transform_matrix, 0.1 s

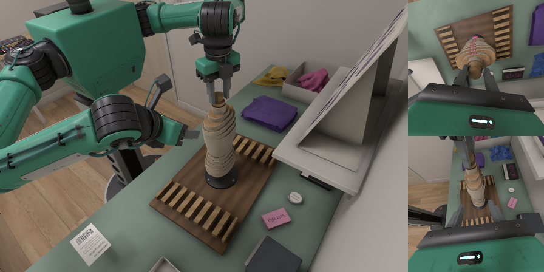R 620 -170 393, 1 74 -67, 100 0 0, 59. L 620 -8 394, 0 -1 -100, 41 91 -1, 38. Base. Camera 931 -480 776, -46 57 -69, 82 57 -7
right matrix: 0.001 1.000 0.005 0.620 0.670 -0.005 0.742 -0.170 0.742 0.003 -0.670 0.393; gripper: 0.059
left matrix: -0.911 0.412 0.003 0.620 0.412 0.911 -0.015 -0.008 -0.009 -0.012 -1.000 0.394; gripper: 0.038
base: 0.000 0.000 0.000

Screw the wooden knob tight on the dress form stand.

right matrix: 0.001 1.000 0.005 0.620 0.671 -0.005 0.742 -0.170 0.742 0.003 -0.671 0.393
left matrix: -0.999 0.041 -0.001 0.620 0.041 0.999 -0.015 -0.006 0.000 -0.015 -1.000 0.393
